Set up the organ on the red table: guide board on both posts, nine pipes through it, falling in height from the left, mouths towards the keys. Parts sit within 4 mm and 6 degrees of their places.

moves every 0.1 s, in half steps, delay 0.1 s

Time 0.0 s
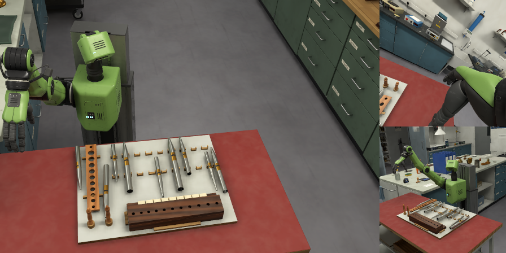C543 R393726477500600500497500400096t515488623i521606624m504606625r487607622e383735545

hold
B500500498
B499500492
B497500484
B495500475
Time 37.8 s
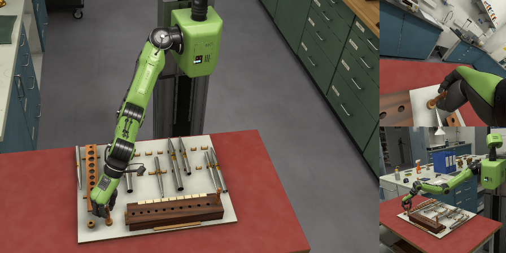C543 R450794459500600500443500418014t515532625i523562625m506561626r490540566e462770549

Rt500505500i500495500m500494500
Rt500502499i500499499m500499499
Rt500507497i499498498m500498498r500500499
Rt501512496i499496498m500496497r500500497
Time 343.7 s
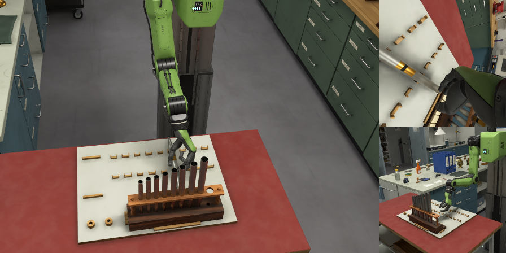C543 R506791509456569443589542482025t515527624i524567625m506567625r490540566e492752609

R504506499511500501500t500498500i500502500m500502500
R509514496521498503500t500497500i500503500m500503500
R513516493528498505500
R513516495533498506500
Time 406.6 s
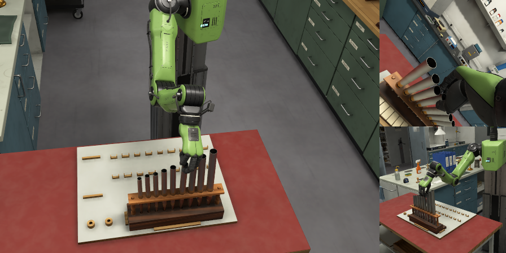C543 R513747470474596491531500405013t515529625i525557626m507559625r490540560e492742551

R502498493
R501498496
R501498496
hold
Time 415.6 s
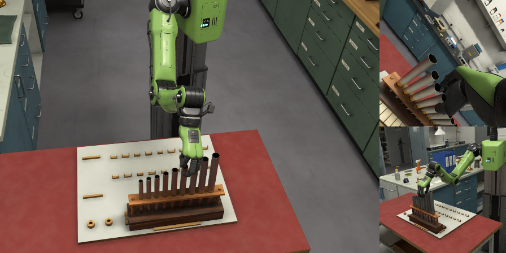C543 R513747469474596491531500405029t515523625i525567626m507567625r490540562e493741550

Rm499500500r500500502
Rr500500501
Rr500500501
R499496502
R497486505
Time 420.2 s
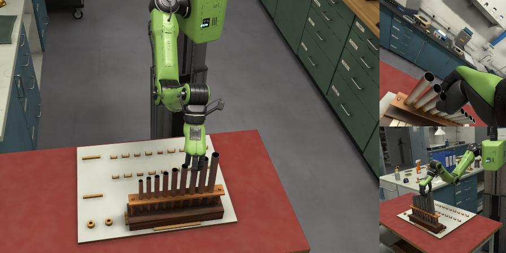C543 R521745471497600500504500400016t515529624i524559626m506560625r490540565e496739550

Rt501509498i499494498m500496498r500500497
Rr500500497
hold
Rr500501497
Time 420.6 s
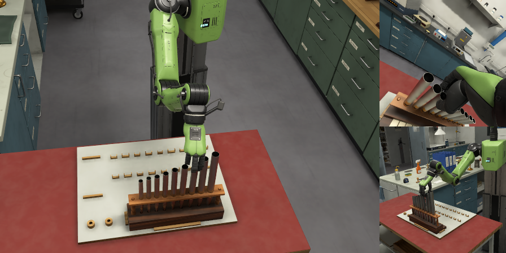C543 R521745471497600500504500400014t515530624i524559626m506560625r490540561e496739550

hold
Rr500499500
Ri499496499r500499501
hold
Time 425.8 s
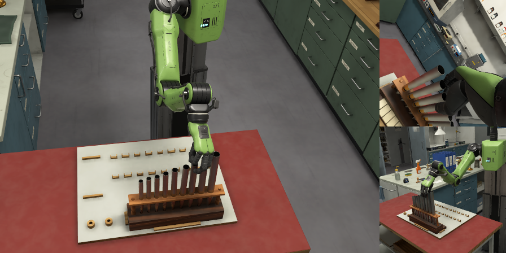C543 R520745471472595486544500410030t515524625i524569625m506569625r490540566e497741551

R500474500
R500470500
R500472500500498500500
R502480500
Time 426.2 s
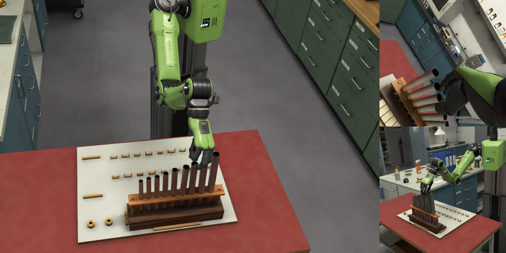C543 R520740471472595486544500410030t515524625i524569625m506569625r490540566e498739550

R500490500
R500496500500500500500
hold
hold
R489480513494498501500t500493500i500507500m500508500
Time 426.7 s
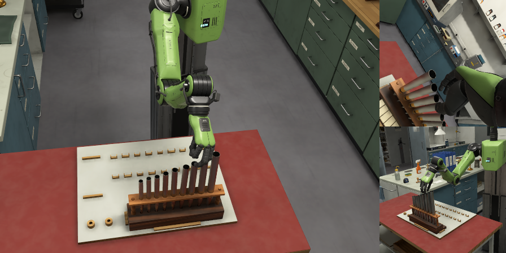C543 R520738471472595486544500410030t515524625i524569625m506569625r490540566e498738549

R476462529486498503500t500485500i500515500m500516500
R474454552481494505500
R479458570481492505500
R483462570481492505500
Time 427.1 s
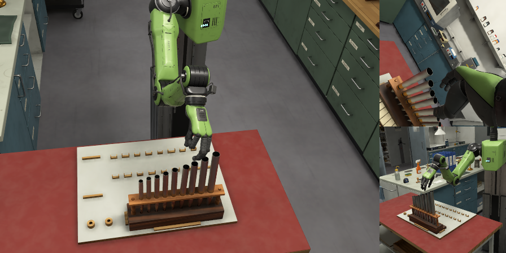C543 R517731476470593477546493412055t515512625i524582625m506582626r490540566e495741550

R485470562483494504500
R487478547488496503500
R490486532493498504500
R494492518497498503500
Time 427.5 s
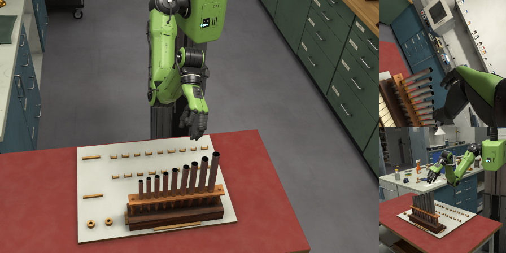C543 R514724489469588464551483415060t515509625i524584625m506585625r490540566e490746555

hold
R500498502
hold
hold
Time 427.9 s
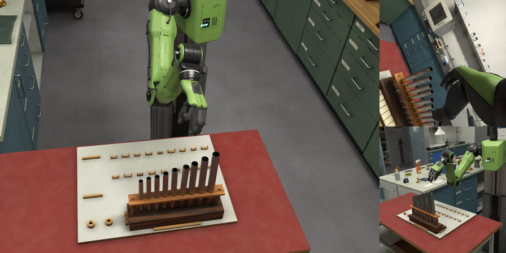C543 R513723491468587462552483416060t515509625i524584625m506585625r490540566e490747555

hold
hold
hold
hold
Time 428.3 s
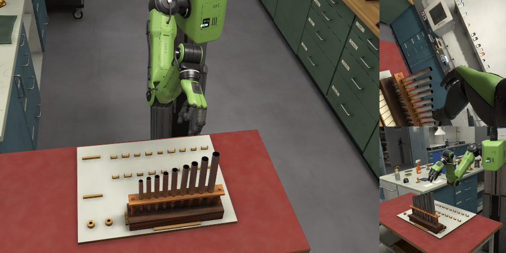C543 R513723491468587462552483416060t515509625i524584625m506585625r490540566e490746555

hold
hold
hold
hold
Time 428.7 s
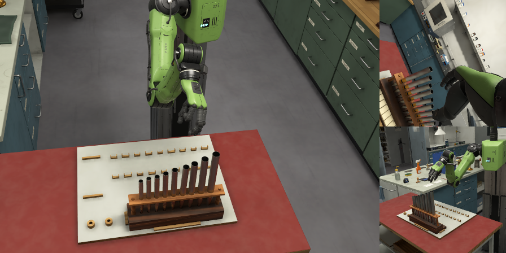C543 R513723491468587462552483416060t515509625i524584625m506585625r490540566e490746555

done
